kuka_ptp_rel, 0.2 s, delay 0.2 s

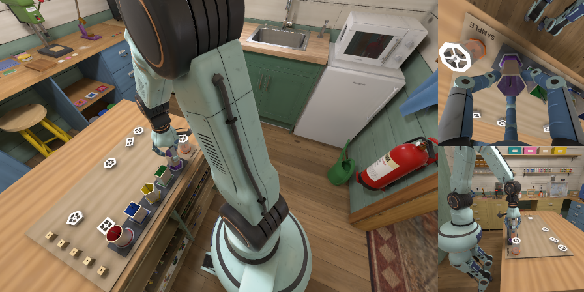R joints 24 11 125 6 37 -117, 340 -151 112, 1 1 -100, 1 100 1, 41, tips 0 -29 146, 25 14 146, -24 14 146. Torso joints 285. Base. Camera 2 141 669, 24 -57 -78, -92 -39 0

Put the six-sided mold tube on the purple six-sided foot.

PTP_REL {A1 -0.05, A2 0.61, A3 0.05, A4 -0.24, A5 -0.52, A6 0.20}
GRIP(26.1)
